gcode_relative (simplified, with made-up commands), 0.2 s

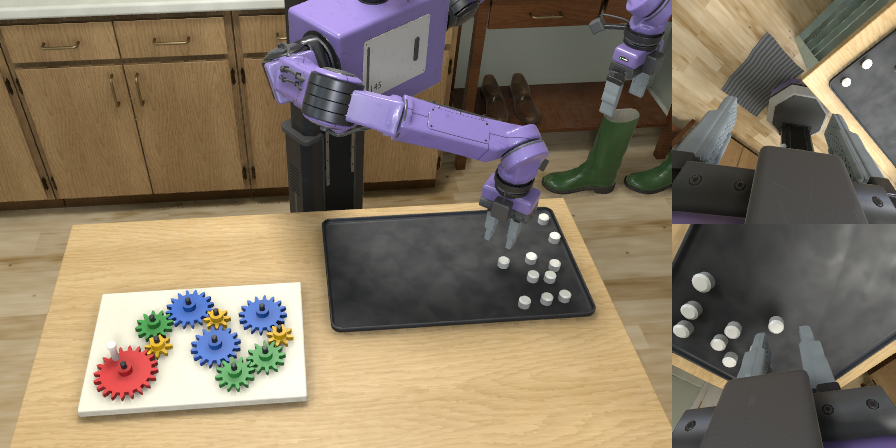R 556 -125 960, -1 -1 -100, -96 -27 1, 33. L 556 212 1125, 0 0 -100, 0 -100 0, 94. Base. Camera 1094 -1007 1912, -55 48 -68, 66 75 -1

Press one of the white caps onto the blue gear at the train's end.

T1 G91 G1 X3.3 Y6.4 Z-21.5
